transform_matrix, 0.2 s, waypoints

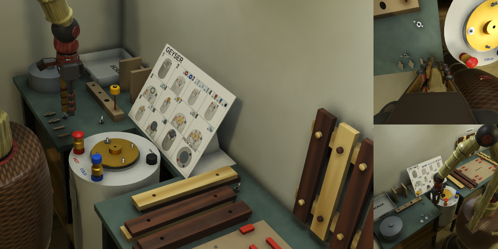R 326 244 118, 0 1 -100, -1 -100 -1, 20. Base. Camera 5 -1181 986, 40 75 -54, 90 -43 7
matrix: 1.000 -0.007 -0.004 0.326 -0.007 -1.000 0.011 0.244 -0.004 -0.011 -1.000 0.118; gripper: 0.020
base: 0.000 0.000 0.000

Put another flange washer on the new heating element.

matrix: 1.000 -0.007 0.000 0.348 -0.007 -1.000 -0.001 0.192 0.000 0.001 -1.000 0.124; gripper: 0.017
